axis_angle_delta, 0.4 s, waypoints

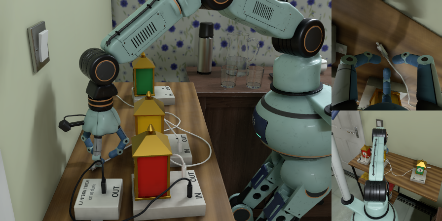R 561 302 15, 3 -2 -100, -10 -100 2, 28, tips 0 -22 133, 19 11 132, -19 11 133. Base. Camera 424 1082 493, -3 -92 -40, -100 3 1

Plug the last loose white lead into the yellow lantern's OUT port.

position: 0.0 0.0 -1.9; rotation: 0.01 -0.01 -1.00 1.0; gripper: 2.9; thumb: 0.0 -0.1 0.0; index: 0.1 0.0 0.0; middle: 0.0 -0.1 -0.1
base: -0.1 0.0 0.0
